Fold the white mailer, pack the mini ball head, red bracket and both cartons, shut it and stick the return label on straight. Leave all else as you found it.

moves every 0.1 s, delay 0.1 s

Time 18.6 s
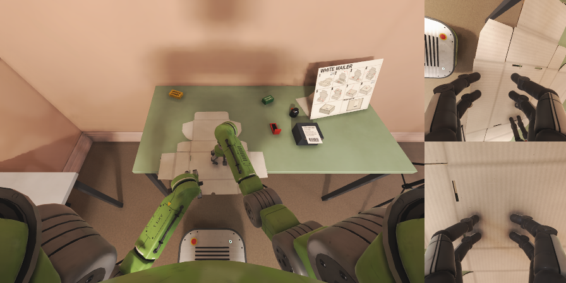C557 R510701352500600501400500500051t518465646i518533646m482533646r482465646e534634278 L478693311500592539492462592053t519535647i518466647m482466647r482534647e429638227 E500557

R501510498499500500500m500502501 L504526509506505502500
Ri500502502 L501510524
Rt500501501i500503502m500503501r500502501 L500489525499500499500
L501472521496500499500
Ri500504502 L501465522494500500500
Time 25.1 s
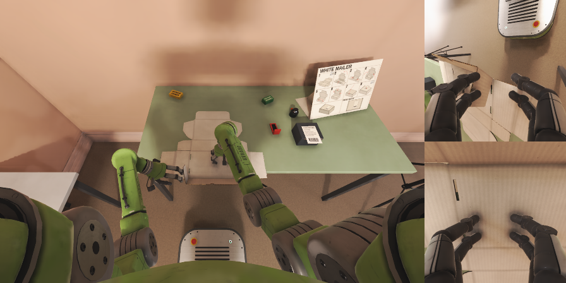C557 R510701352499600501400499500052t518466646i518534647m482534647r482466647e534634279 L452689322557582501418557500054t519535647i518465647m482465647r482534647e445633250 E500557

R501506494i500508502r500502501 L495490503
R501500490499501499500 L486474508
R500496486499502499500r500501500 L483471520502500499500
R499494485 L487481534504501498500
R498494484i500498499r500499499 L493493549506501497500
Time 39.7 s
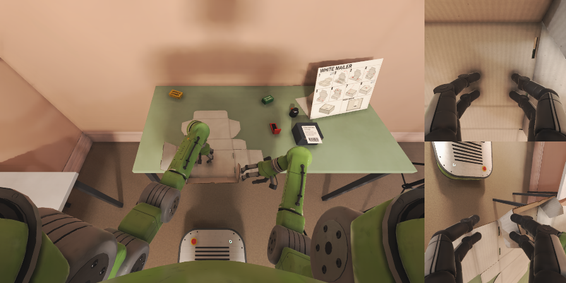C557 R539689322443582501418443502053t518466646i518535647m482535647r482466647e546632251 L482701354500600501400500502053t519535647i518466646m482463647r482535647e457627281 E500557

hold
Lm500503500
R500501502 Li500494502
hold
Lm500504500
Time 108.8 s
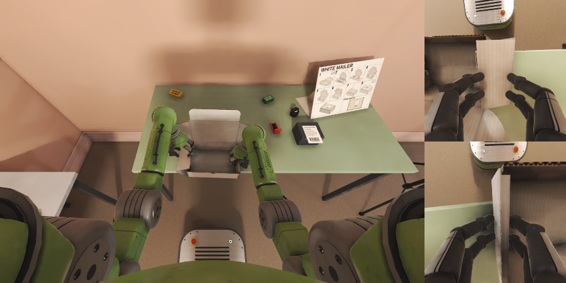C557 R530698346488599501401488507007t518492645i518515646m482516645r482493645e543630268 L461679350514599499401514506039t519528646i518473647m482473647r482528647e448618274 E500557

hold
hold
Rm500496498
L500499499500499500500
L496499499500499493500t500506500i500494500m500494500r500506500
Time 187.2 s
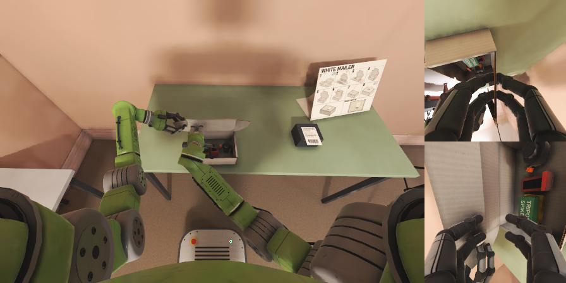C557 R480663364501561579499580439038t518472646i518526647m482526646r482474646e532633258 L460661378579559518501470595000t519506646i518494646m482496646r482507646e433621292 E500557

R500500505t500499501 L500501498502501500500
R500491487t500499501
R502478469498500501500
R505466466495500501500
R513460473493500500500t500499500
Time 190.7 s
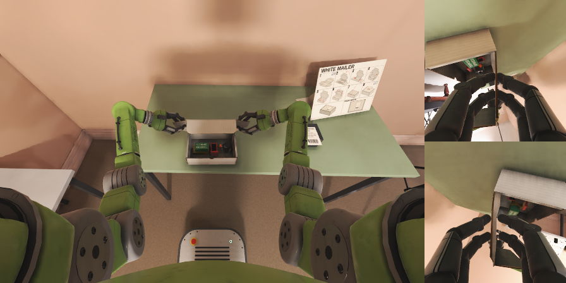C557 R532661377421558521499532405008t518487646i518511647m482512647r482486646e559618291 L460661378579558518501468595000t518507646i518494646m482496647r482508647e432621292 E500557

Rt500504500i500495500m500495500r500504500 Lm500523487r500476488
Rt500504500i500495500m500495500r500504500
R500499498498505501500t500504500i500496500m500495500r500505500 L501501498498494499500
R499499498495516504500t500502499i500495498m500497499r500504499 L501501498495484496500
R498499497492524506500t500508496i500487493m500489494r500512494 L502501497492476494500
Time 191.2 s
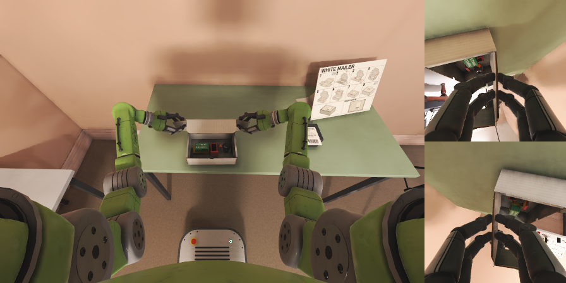C557 R532661377423556529484527405000t518490647i518506647m482506647r482490647e558620286 L460661378578557527486473595000t518508646i518495646m482495647r482508647e433623288 E500557

R497499496491527507500t500514492i500480488m500481489r500519489 L503500497491473493500i500523487r500477488
R496499497491527506500t500516492i500480488m500480488r500521489 L503500498490472494500
R496498499491527505500i500481490r500519490 L503500500490472495500
R495497501490527504500i500482490 L504499500490472495500i500521488
R494497502489527504500 L505499501489473496500
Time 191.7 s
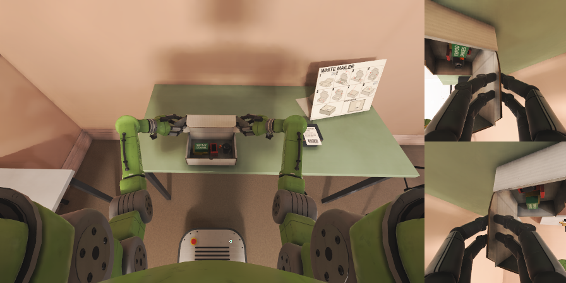C557 R530660378438558553440508421000t518490646i518503645m482506645r482492645e551626271 L461661379563557552441492580000t518509647i518496646m482495647r482508647e439630273 E500557

R493497501490528503500r500518491 L506499501490472497500
R492497500492529502500 L506500500491471498500
R491498498495529501500 L507500498494471499500
R490498497497529501500 L508501497496470499500
R490499496500530501500 L508502495499470499500
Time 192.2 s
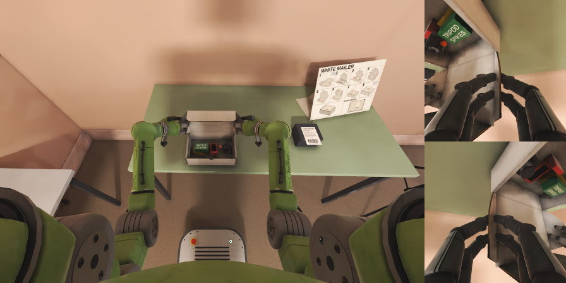C557 R527660378469564571408500460000t518490646i518503645m482506645r482492645e545626259 L464660379533563570409501541000t518509647i518496646m482494647r482507646e445631260 E500557

R490501494503529501500 L508503493503471499500
R490503491508527502500 L507505490508472499500
R491505488514525502500 L507507487513474498500i500520489m500525486r500480489
R492508485518521503500t500516492i500483491r500517491 L505510485517479497500
R493510483521515503500 L504512483520485497500
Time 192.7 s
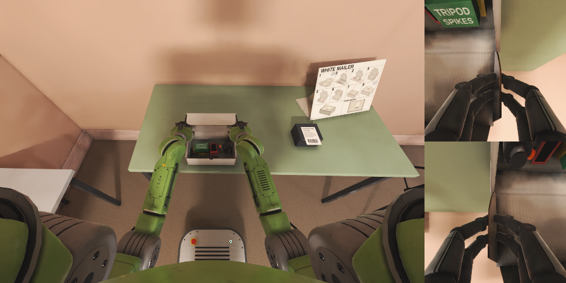C557 R525661374500550587400500500000t518490646i518504645m482506646r482493645e544629246 L466662375502549587400500502000t518509647i518496646m482493647r482506646e445634246 E500557

R495512484522510503500 L502513484522489498500
R497513485522506502500 L501513486521494498500
R499513488520502501500 L500513488520498499500
R499514489519500501500 L499514489519499499500
R500515490519500501500 L500516490519500499500
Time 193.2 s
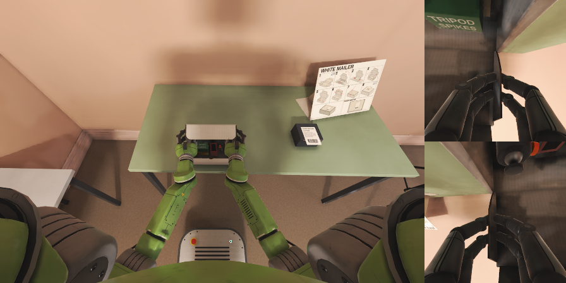C557 R524666367508515598400496509000t518490646i518504645m482507646r482493645e549640237 L467667368494515599400504493000t518509647i518496646m482493647r482506646e442642237 E500557

R500516491519500501500 L500516491519500499500
R499514493517500501500 L501513493516501499500
R499508496510499501500 L502507496509501499500
hold
L501500500
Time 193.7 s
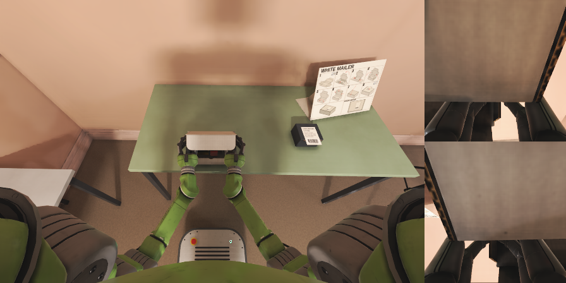C557 R524671364507494600400494507000t518491646i518504645m482506645r482493645e549645237 L467671365495493600400506495000t518509647i518496646m482494647r482507646e442645237 E500557

Lt501483492i499519489
Rt500510495i500490495m500487494r500510495
Rt500502499i500498499m500498499r500502499
Rt500499500i500501500m500501500r500499500
Rt500499500i500501500m500501500r500499500
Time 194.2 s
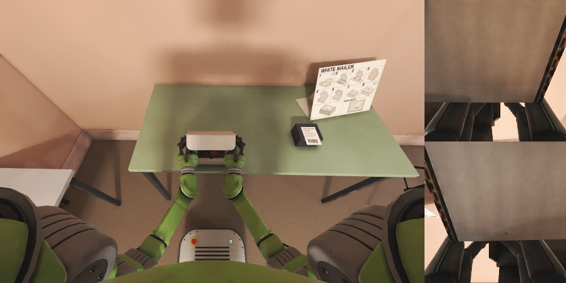C557 R524671364507494600400494507000t518489646i518505646m482508646r482491645e549645237 L467671365495493600400506495000t519509647i518496646m482494647r482507646e442645237 E500557

Rt500499500i500502500m500502500r500498500
Rt500498500i500503500m500502500r500498500 L500500500
Rt500493500i500511500m500509500r500492500
Rt501486500i500517501m500514501r500486501
Rt501483500i500521501m500519501r500482501
Rt500482500i500521501m500520501r500480501
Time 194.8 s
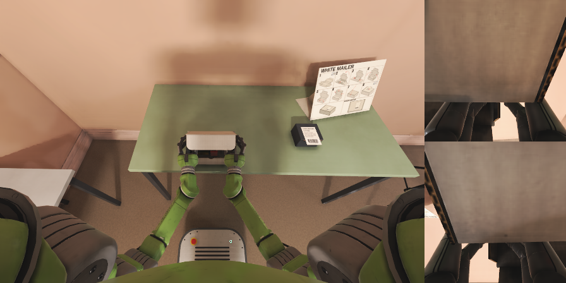C557 R523671364507494600400494507029t519475647i518520646m482521647r482478646e549645237 L467671365495494600400506495000t519509647i518495646m482494647r482507646e442645237 E500557

Rt500489500i500515500m500515500
Ri500509500
Rm500506500
Rm500505500
hold
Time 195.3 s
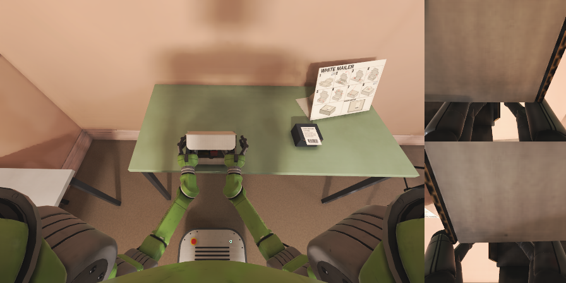C557 R523671364507493600400494507055t518464647i518535647m482536647r482465647e549645237 L467671365495494600400506495000t519509647i518495646m482494647r482507646e442645237 E500557

hold
R500500493498499499500
R502502476493497497500
R505503460487496496500m500499500
R506502455481496496500m500498500
R505499459477497498500
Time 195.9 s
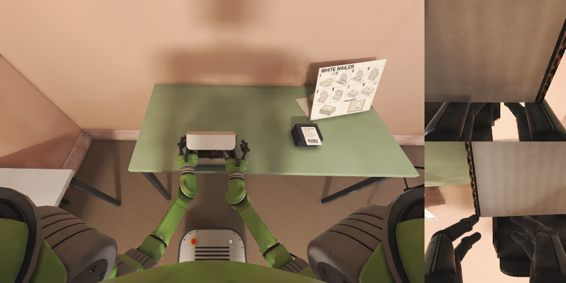C557 R525672353503507600400498503055t518464647i518535647m482538647r482465647e556640223 L467671365495493600400506495000t519509647i518495646m482494647r482507646e442645237 E500557

R503496468475498499500
R503495475475499499500
R505495479474500500500e501469491 Le500501500
R509492481471500500500e492470495 Le500501499
R510487484470500500500e484481501
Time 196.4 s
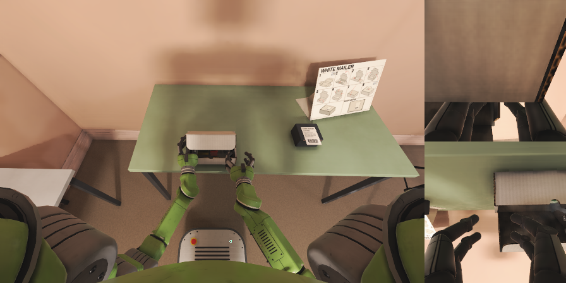C557 R528671336502555584400500502055t518464647i518535647m482536647r482465647e559625215 L467671365495494600400506495000t519509647i518495646m482494647r482507646e442646237 E500557

R505473485475498500500e486494504
R499459486482497499500e491501508
R488453492486488497500e489506521
R475453501486477495500e481511541
R466456509484468493500e475509562 Lt500483491i500519490m500525486
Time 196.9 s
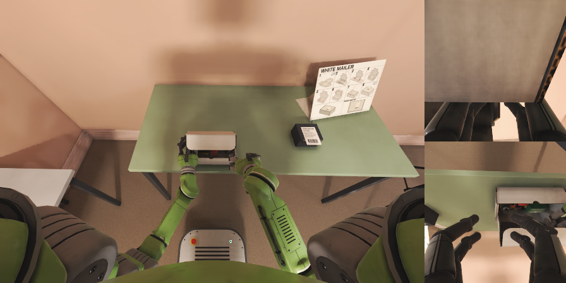C557 R525654330494577563401502489055t518464647i518535647m482536647r482464647e552625223 L467671365495493600400506495000t519509647i518495646m482494647r482507646e442646238 E500557

R462457513483463492500
R460459515482461491500
R460460516482461491500e473463580 Le500501500
R463468522484463489500e471463580
R466478531487464488500
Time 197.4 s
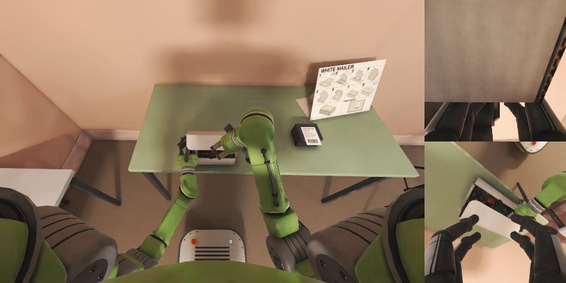C557 R503633337477595522434502424055t518464647i518535647m482536647r482464647e539614262 L467671365494494600400506495000t518508646i518495646m482494647r482507646e442646237 E500557

R468492537490464487500
R471507538493464485500e469467556 Le500501500
R477520534495466485500e471480546
R484531526497471487500e476494532
R491535516499480491500e485505516
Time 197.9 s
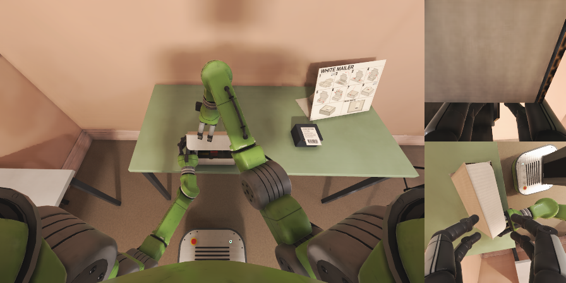C557 R490638354496600498491498400055t518464647i518535647m482536647r482464647e524599289 L467671364495494600400506495000t518508646i518495646m482494647r482507646e442646237 E500557

R497533507501491496500e495512503
R500530501e500518497 Le500501500
R501529499502500500500
R501523499
hold
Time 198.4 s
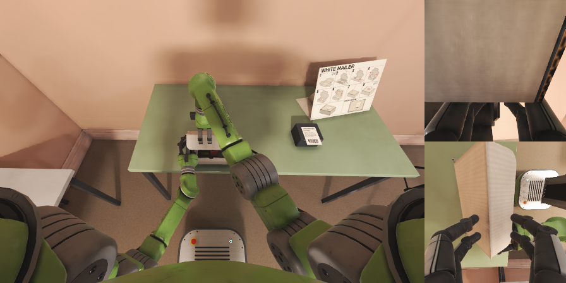C557 R489653356501600498500498400055t518464647i518535647m482536647r482464647e522606290 L467671365495493600400506495000t518508646i518495646m482494647r482507646e442646237 E500557

hold
hold
hold
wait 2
R500501500
hold
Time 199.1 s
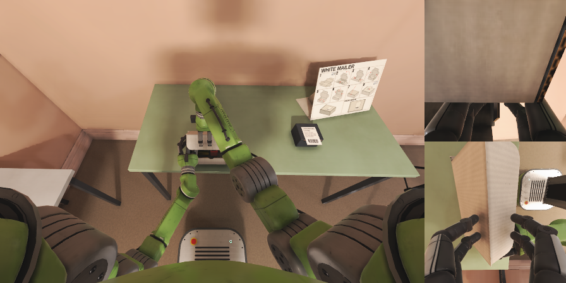C557 R489654356500600499500499400055t518464647i518535647m482536647r482464647e523607290 L467671365495493600400506495000t518508646i518495646m482494647r482507646e442646237 E500557

R500500500
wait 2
R500499499 Lt500487494i500515493m500520490r500485493
Lt500495498i500505498m500507497r500495498
Lt500501500i500499500m500499500r500501500
Lt500501500i500499500m500499500r500501500
Lt500501500i500498500m500498500r500502500
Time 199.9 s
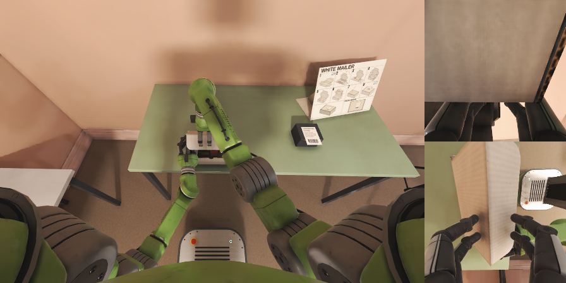C557 R489654356500600499500499400055t518464647i518535647m482536647r482464647e523607290 L467671365495494600400506495000t518510647i518494647m482492647r482509647e442646237 E500557

Lt500501500i500497500m500498500
Lt500505499i500493500m500493499r500506499
Lt500512499i500487500m500488499r500511500
Lt500512499i500488500r500511500
Lt500506500i500491500
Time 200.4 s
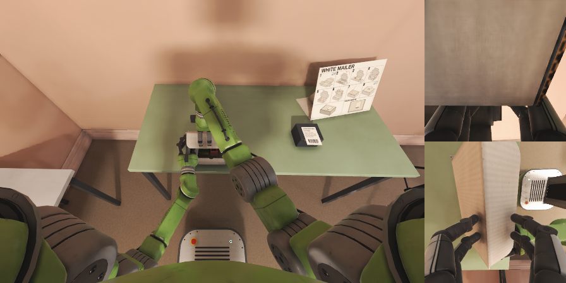C557 R489654356500600499500499400055t518464647i518535647m482536647r482464647e523607289 L467671364495494600400506495018t518519646i518485646m482484646r482516647e442646236 E500557

Lt501500500
Lt500498500
hold
hold
L500499496
Rr500501500 L499501481496502502500
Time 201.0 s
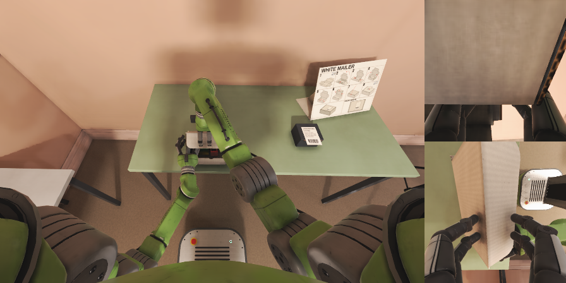C557 R489654356500600499500499400055t518464647i518535647m482536647r482464647e523607289 L467671364495494600400506495027t518522646i518479646m482479646r482521647e442646236 E500557

L498502465490504504500
L497501456484505505500
L497499457481504504500
L498498466479503502500
L498497475478501501500
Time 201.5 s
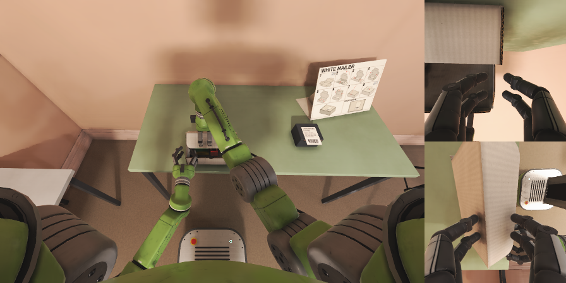C557 R489654357500600499499499400055t518464647i518535647m482536647r482463647e523607290 L465672344501526597400499501027t518521646i518479646m482479646r482521647e432639218 E500557

Rt500501500 L498497480478500501500
L495497486476499501500
L490496493473499501500
L487494498471499502500
L485493502467498502500
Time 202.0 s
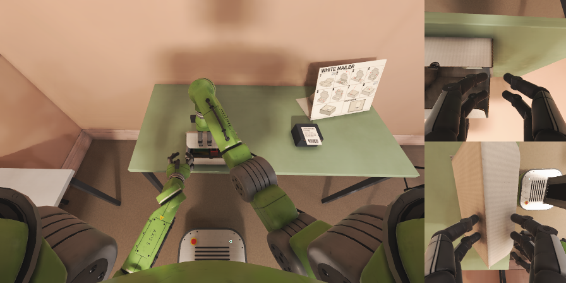C557 R489654357500600499499499400055t518464647i518535647m482536647r482464647e523607290 L461671339498562579400497500027t518521646i518479646m482479646r482521647e435633217 E500557

L482492506463498502500
Rr500502500 L480491509461498502500
Rr500502499 L480493510463499500500
L487499514470502491500
L496506518477503481500
